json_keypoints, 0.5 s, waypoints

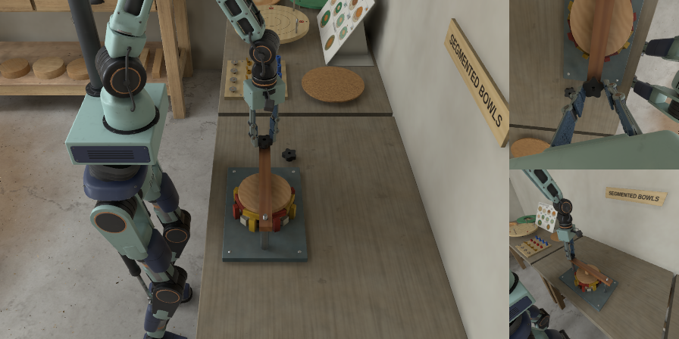R 384 17 168, 0 0 -100, -92 -39 0, 42. Base. Camera 366 -1033 1042, -1 72 -69, 100 0 0
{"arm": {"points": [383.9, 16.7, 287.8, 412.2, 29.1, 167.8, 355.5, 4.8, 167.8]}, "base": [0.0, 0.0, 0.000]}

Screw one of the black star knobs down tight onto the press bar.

{"arm": {"points": [384.8, 15.1, 286.6, 405.5, 0.3, 166.6, 364.9, 31.1, 166.6]}, "base": [-0.3, 0.0, 0.000]}
